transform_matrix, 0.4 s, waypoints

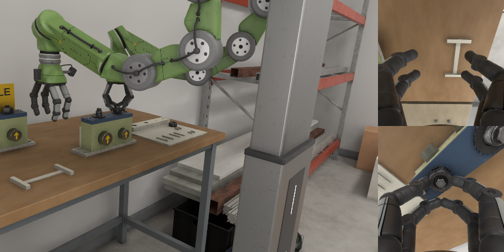R 525 45 143, 2 -2 -100, 64 77 0, 27, tips 18 -21 146, 18 22 146, -18 6 141, -18 -6 141. L 487 352 164, -1 0 -100, -100 -1 1, 70, tips 18 43 146, 18 -43 146, -18 -43 146, -18 43 147. Base. Camera -428 957 426, 54 -80 -25, -81 -58 9
right matrix: -0.772 0.635 0.024 0.525 0.635 0.772 -0.017 0.045 -0.029 0.002 -1.000 0.143; gripper: 0.027; thumb: 0.018 -0.021 0.146; index: 0.018 0.022 0.146; middle: -0.018 0.006 0.141; ring: -0.018 -0.006 0.141
left matrix: 0.011 -1.000 -0.006 0.487 -1.000 -0.011 -0.001 0.352 0.001 0.006 -1.000 0.164; gripper: 0.070; thumb: 0.018 0.043 0.146; index: 0.018 -0.043 0.146; middle: -0.018 -0.043 0.146; ring: -0.018 0.043 0.147
base: 0.000 0.000 0.000

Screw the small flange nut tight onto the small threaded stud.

right matrix: 0.027 1.000 0.000 0.511 0.999 -0.027 -0.030 0.039 -0.030 0.001 -1.000 0.142; gripper: 0.012; thumb: 0.018 -0.004 0.139; index: 0.018 -0.003 0.136; middle: -0.018 -0.002 0.137; ring: -0.018 0.002 0.137
left matrix: 0.011 -1.000 -0.005 0.487 -1.000 -0.011 0.000 0.352 0.000 0.005 -1.000 0.164; ring: -0.018 0.044 0.147
